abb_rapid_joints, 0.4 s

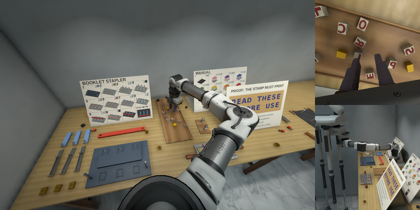R joints 48 93 -96 86 -86 84 85, 810 -53 863, -1 0 -100, -73 -68 1, 28. Torso joints 625. Base. Camera 252 7 1421, 72 6 -69, 8 -100 0
MoveAbsJ [48.0,93.5,-96.4,86.1,-86.0,84.3,84.6], vmax, fine, tool0;
g_MoveTo 27.8;
Set_torso [624.9];
Set_base [0.0,0.0,0.0];

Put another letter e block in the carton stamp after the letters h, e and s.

MoveAbsJ [30.5,91.5,-96.7,62.4,-85.9,84.9,69.5], vmax, fine, tool0;
Set_base [-0.1,0.0,0.0];
